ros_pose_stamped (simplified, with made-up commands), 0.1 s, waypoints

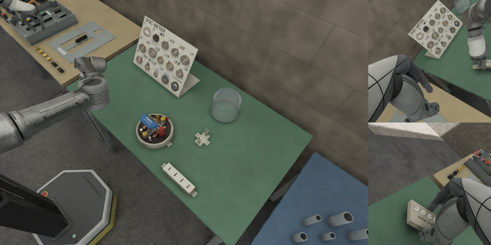R 558 171 40, 0 0 -100, -33 95 0, 20, tips 14 25 134, 17 76 135, 7 47 76, -11 44 68. L 526 440 314, 0 0 -100, -87 50 0, 12, tips 15 -31 134, 16 -71 135, 7 -47 80, -11 -43 71. Base. Camera 286 -822 1044, 39 37 -84, 69 -73 1
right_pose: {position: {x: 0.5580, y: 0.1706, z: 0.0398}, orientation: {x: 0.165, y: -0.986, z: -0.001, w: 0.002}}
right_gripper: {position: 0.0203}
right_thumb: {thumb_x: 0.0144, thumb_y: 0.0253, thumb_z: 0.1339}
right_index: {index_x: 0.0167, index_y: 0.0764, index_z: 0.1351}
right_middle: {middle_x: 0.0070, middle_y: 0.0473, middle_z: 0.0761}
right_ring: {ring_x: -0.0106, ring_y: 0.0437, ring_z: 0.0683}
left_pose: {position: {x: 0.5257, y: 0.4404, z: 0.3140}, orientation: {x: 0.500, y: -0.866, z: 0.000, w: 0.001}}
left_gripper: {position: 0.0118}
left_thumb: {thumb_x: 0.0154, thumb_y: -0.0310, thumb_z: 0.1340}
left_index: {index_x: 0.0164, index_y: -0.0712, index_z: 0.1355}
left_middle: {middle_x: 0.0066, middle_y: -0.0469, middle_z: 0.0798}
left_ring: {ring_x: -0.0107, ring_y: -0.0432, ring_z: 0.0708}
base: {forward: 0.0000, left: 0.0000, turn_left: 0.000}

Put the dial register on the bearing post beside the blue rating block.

right_pose: {position: {x: 0.5580, y: 0.1703, z: 0.0509}, orientation: {x: 0.158, y: -0.987, z: 0.001, w: 0.001}}
right_gripper: {position: 0.0062}
right_thumb: {thumb_x: 0.0154, thumb_y: 0.0400, thumb_z: 0.1310}
right_index: {index_x: 0.0177, index_y: 0.0628, index_z: 0.1322}
right_middle: {middle_x: 0.0071, middle_y: 0.0473, middle_z: 0.0731}
right_ring: {ring_x: -0.0106, ring_y: 0.0437, ring_z: 0.0653}
left_pose: {position: {x: 0.5258, y: 0.4398, z: 0.3143}, orientation: {x: 0.500, y: -0.866, z: 0.000, w: 0.000}}
left_thumb: {thumb_x: 0.0151, thumb_y: -0.0315, thumb_z: 0.1339}
left_index: {index_x: 0.0172, index_y: -0.0716, index_z: 0.1354}
left_middle: {middle_x: 0.0065, middle_y: -0.0470, middle_z: 0.0800}
left_ring: {ring_x: -0.0107, ring_y: -0.0433, ring_z: 0.0698}
base: {forward: -0.0003, left: 0.0007, turn_left: 0.000}
